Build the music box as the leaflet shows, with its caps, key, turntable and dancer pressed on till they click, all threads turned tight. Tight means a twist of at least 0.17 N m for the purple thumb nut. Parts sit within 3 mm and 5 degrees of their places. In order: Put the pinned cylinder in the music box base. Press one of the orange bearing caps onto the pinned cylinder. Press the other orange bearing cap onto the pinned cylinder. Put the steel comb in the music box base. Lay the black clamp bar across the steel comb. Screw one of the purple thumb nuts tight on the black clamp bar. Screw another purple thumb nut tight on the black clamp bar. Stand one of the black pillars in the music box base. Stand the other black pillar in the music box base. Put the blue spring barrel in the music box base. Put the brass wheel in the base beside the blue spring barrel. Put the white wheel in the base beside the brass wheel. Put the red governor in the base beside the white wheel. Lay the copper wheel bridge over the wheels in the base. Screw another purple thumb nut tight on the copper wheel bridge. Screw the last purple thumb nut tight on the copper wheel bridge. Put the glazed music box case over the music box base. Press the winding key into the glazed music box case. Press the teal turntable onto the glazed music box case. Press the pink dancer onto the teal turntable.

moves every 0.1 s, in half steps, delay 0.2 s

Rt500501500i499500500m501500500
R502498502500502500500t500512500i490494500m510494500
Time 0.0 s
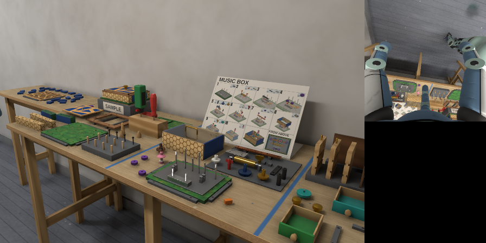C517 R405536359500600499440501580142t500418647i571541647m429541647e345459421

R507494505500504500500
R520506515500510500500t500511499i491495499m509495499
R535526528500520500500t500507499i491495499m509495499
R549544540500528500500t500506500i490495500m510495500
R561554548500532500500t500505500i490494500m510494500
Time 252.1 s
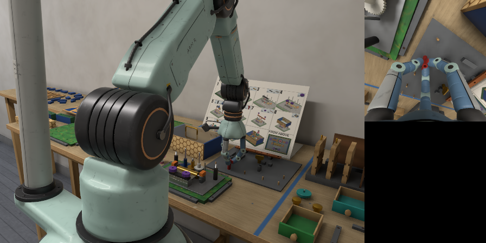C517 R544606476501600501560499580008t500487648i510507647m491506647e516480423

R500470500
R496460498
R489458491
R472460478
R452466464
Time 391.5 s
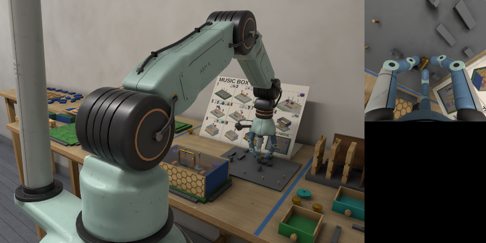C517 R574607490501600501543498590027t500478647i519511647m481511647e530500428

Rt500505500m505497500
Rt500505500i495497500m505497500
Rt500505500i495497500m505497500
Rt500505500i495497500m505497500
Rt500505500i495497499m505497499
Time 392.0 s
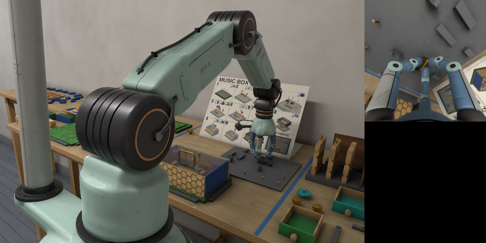C517 R574607490501600501543498590014t500485647i513507647m487508647e530500428

Rt500505500i495497499m505497499
Rt500500499i499499499m505497499
Rt500499499m505496499
Rt500505497i496497497m504497497
Rt500510497i492495496m505496496
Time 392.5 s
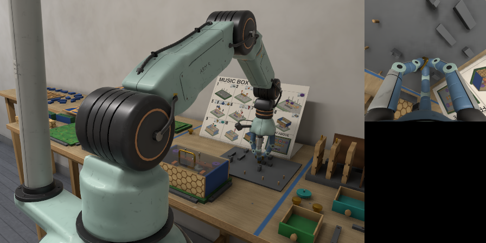C517 R574607490501600501543498590005t500488647i508505647m493505647e530500428

hold
Rt500508497
Ri494494497m505495497
Rt500506497i495494496m505494496
hold
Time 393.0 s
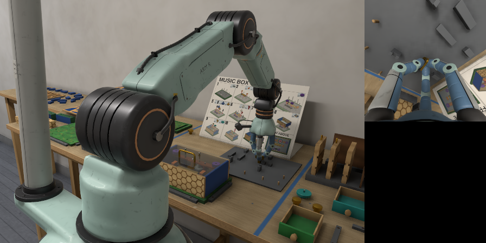C517 R574607490501600501543498590002t500490647i507506646m494505647e530500428

hold
R500482500t500513493i488490491m512491491
R498464500t500522487i478484482m522485482
R490456499t500527482i472481475m528482475
R477460493m527482475
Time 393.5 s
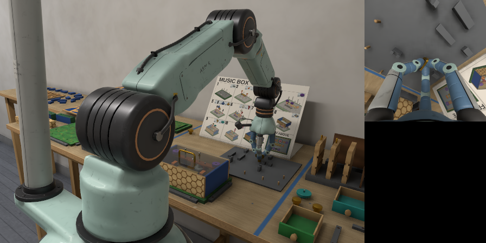C517 R574605490501600501543498590001t500490647i506505646m494505646e530500428

R449466486498504500500i472483474m528483474
R422470478498508500500
R406470474500508500500
R401470472500508500500i472482475
R397470471500508502500
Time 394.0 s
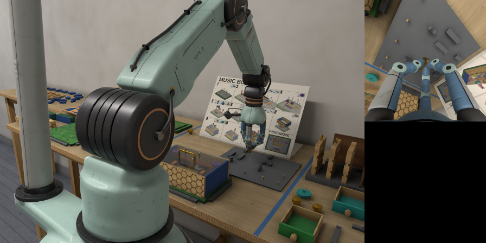C517 R561595487501600501546498589000t500491646i505505645m495505645e523487425

R398470473500508502500
R398470473498510502500
R399470471498510502500
R399470471500508502500
R400470474500508502500
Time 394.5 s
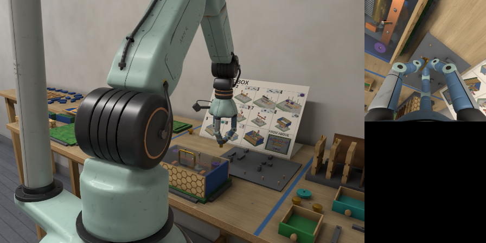C517 R533587479501600501553498585000t500491646i505505645m495505645e508470418

R408474477500508502500
R422480478498506502500
R443492485498504500500
R465504492500504500500
R482516496500502502500
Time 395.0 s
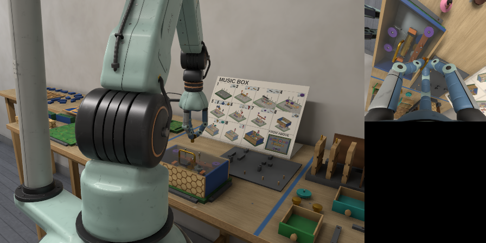C517 R508581472501600501559498581000t500491646i505505645m495505645e494459409

R492520497
R496516498
hold
hold
hold
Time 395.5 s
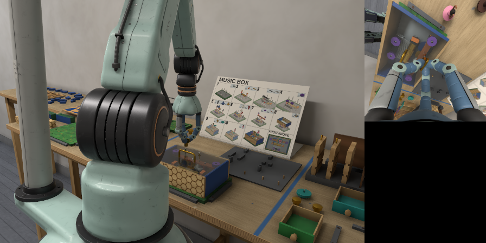C517 R505584471501600501560499580000t500491646i505505645m495505645e493460410

hold
R500504500500500504500
R500508500499500506500
R500512500
R500512500
R498512500
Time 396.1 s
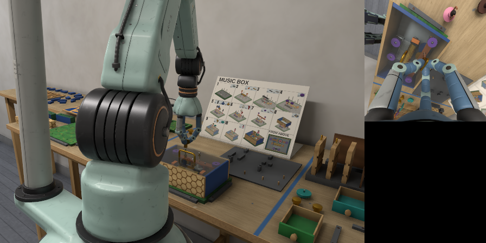C517 R505585471498600501560501580000t500491646i505505645m495505645e494461411

R500512500t500525483
hold
hold
hold
Rt500535472i463477457m537477457
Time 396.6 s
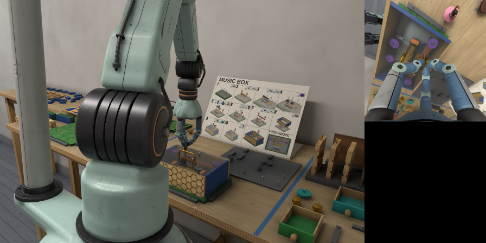C517 R505587471498600501560501580000t500491646i505505645m495505645e494462412

R500506500t500540464i459474444m541475444
R500512500t500540463i459474443m541474442
R500518500i459474442
R500520500502500498500m541474442
R500524500i459474443
R500528500
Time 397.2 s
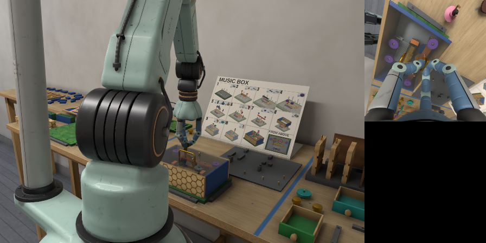C517 R505589471498600501560500580000t500492645i504505645m495505645e495462413

R500534500500500500500m541474443
hold
Ri459474444
hold
hold
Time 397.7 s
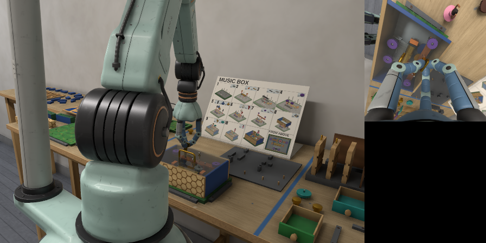C517 R505589471499600503560498580000t500492645i505504644m495504644e494462413

R498524500t500536470i461476452m539476452
R498516500t500532475i465478461m535478461
R500510500t500528481i469480470m531480470
R500504500t500523486i474483478m526483478
R500502500t500517491i481487485m520487485
Rt500512494i487491491m513491491
Rt500509496i491493494m509493494
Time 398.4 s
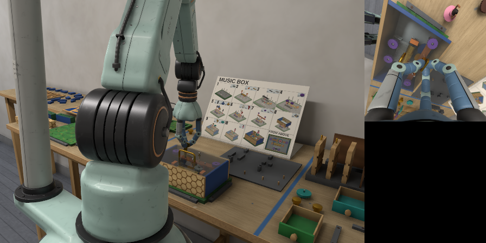C517 R505588471499600502560499580000t500491645i505505645m495505645e494462412

Rt500508496i493494495m508494495
Rt500506498i495496497m505496497
Rt500502499i498498499m502498499
Rt500499500i501500500m499500500
Rt500497500i502501500m498501500
Rt500495499i504502499m496502499
Rt500492499i508504500m491504500
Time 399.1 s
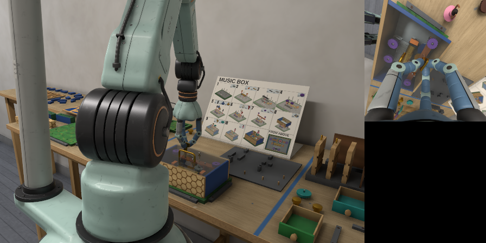C517 R505588471499600502560499580004t500488647i507506646m493506646e494462412

Rt500493500i510504501m490504501
Rt500497500i507502501m493503501
R500498500t500500501m497501501
R500484500
R500468500
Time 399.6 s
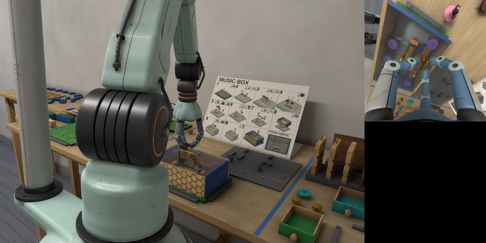C517 R505589471499600502560499580022t500480646i516510646m484510646e494462412

R504456497
R517456494500504500500
R542474483500514500500
R566498472498522500500
R583512466498528500500
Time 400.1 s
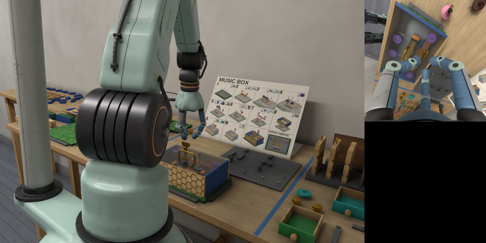C517 R508579470499600503562498579022t500481647i517509646m483510647e494458407

R593518463500530500500
R598520460500530500500
R596520459498530498500
R598520460498532498500
R598520460498530498500
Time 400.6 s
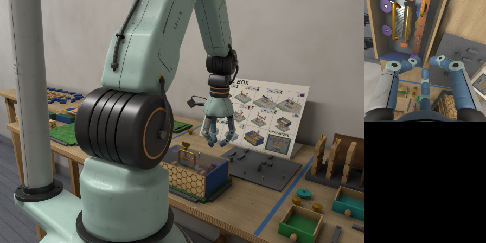C517 R532583460499600502580500560022t500481647i517509646m483510647e503459404

R595520461498530500500
R595520461500530500500
R598518460500532498500
R596518459498530498500
R596520459498530498500
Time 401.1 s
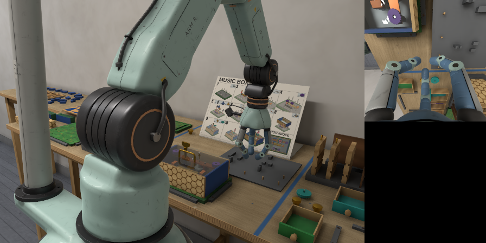C517 R561589448499600502595500531022t500481647i517509646m483510647e520464402

R595520461500530498500
R591518463500530498500
R583518466498528500500
R564516474498520500500
R542512483500514498500
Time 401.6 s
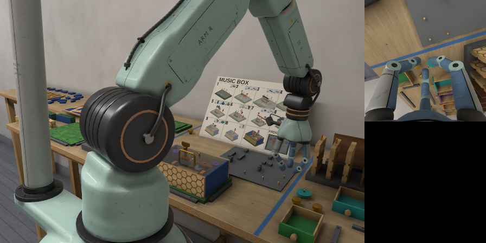C517 R584593439500600501600500506022t500481647i517509646m483510647e531471400

R523512491500508498500
R513514496
hold
R500504500
hold
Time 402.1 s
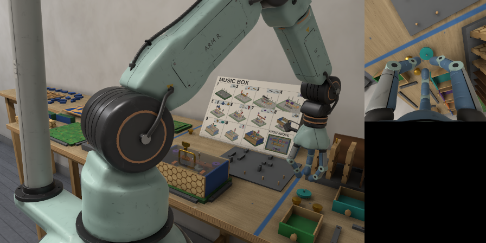C517 R593597435500600501600500497022t500481647i517509646m483510647e538476399

hold
R500500500
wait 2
R500506500t500488500i510506501m490506500
R500512500t500484500i514508501m486508500
R502514500
R502514500i507504500
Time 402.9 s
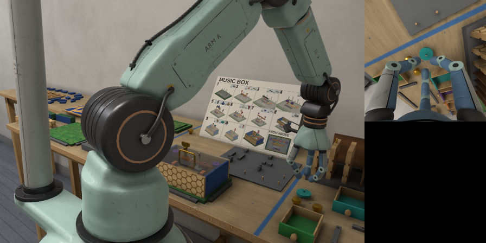C517 R592598435500600501600500497032t500476647i520512647m480512647e539477400

R502516500
R502516500
R502516498
R500516498
R500516500
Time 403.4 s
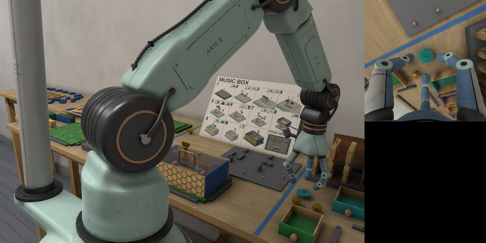C517 R593602435500600501600500497054t500465647i530517647m470518647e540479401

R502514500
R502514500
R502516500500502498500
R500518500
R500518500500500500500
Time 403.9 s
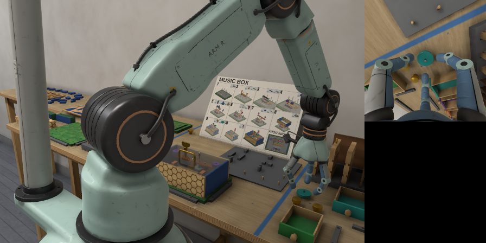C517 R593606435500600501600500497054t500465647i530517647m470518647e542481401

R500520500
R500520500
R500514500
hold
hold
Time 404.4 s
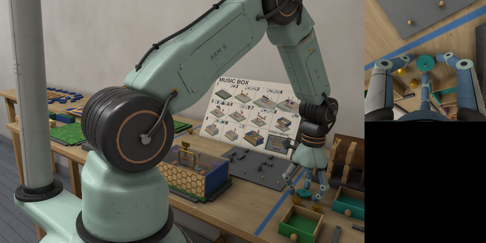C517 R593612435501600501600499497054t500465647i530517647m470518647e544485403

hold
Rt500506500i495497500m505497500
hold
Rt500506500i495497500m505497500
Rt500506500i495497500m505497500
Rt500506500i495497500m505497500
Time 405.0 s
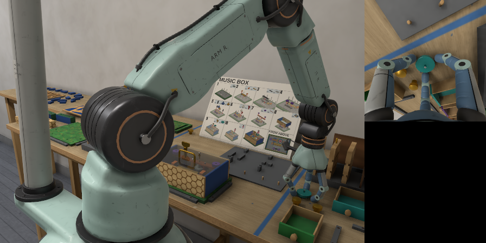C517 R593612435501600501600499497043t500471647i526515647m474515647e544485403

Rt500506500i495497500m505497500
Rt500502499i497498499m502498499
Rt500505498i493496497m507496497
Rt500507496i490494495m510494495
Rm509495496
